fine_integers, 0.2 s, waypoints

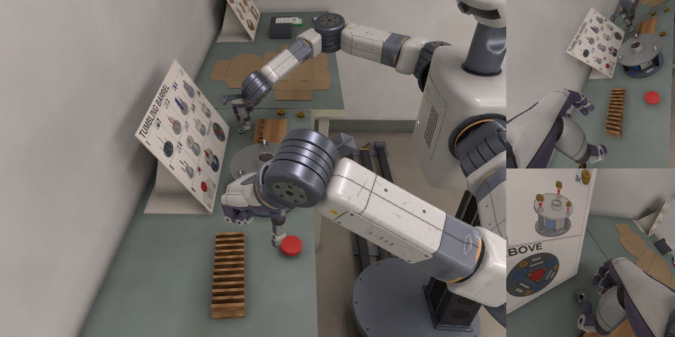R 641 -274 31, 1 -2 -100, 50 -87 3, 19, tips 17 23 107, 17 70 108, 7 44 74, -10 40 66, -22 39 59. L 511 418 285, -1 0 -100, -71 70 0, 63, tips 15 -8 124, 23 -86 126, 6 -85 126, -10 -41 66, -22 -39 59. Base. Camera 455 856 771, 11 -77 -63, -99 -10 -5
64111,-27416,3098,30098,8057,133,1898,1731,2303,10677,1705,7028,10767,651,4375,7407,-1013,3990,6604,-2190,3905,5913,51058,41798,28487,12062,-28953,-44,6313,1511,-765,12446,2332,-8611,12555,621,-8546,12585,-993,-4067,6563,-2164,-3903,5911,0,0,0

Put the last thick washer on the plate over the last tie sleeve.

64111,-27558,897,30094,8066,110,1871,1728,2291,10677,1680,6997,10823,653,4376,7417,-1017,3981,6606,-2165,3902,5909,51079,41791,28479,12061,-28953,-47,6321,1524,-710,12444,2334,-8636,12556,619,-8564,12588,-996,-4076,6555,-2141,-3904,5913,-1,6,0
